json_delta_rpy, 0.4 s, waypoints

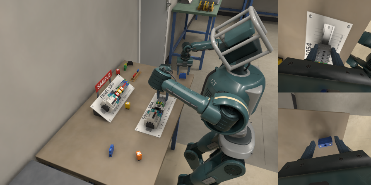R 339 -444 46, 0 -1 -100, -96 -28 1, 64. L 393 -95 52, 0 0 -100, -100 0 0, 43. Base. Camera 137 962 915, 29 -74 -61, -93 -37 1

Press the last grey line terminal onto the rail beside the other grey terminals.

{"right": {"position": {"x": 0.0, "y": 0.0, "z": 0.1}, "grip": 0.29}, "left": {"position": {"x": 0.0, "y": 0.1, "z": 0.0}, "grip": 0.71}, "base": {"forward": -0.2, "left": 0.0, "turn_left": 0.0}}
